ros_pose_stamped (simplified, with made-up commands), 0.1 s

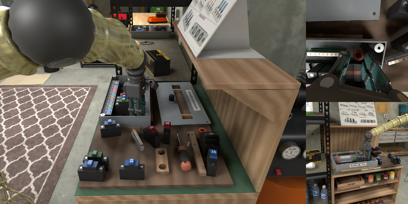R 755 -128 57, 1 -1 -100, -64 -77 0, 36. Camera 470 -846 558, 38 77 -50, 90 -44 1
pose: {position: {x: 0.7553, y: -0.1282, z: 0.0575}, orientation: {x: 0.940, y: -0.341, z: 0.006, w: 0.002}}
gripper: {position: 0.0359}

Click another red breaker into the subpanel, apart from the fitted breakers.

pose: {position: {x: 0.7552, y: -0.1305, z: 0.0776}, orientation: {x: 0.943, y: -0.333, z: 0.006, w: 0.002}}
